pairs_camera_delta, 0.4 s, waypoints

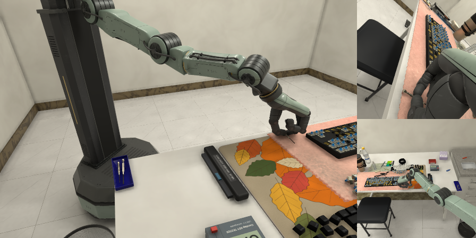R 355 56 739, 9 92 38, 100 -9 -1, 0, tips 22 47 129, 25 64 131, 8 52 84, -13 49 74. Camera 432, -4 -87 -49

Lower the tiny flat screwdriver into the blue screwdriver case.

position x=-1 y=-18 z=-11 rotation rx=+0.0 ry=-0.1 rz=-0.1 thumb thumb_x=+1 thumb_y=+6 thumb_z=-3 index index_x=+1 index_y=-7 index_z=-4 middle middle_x=+0 middle_y=+0 middle_z=-6 ring ring_x=+0 ring_y=+1 ring_z=-5
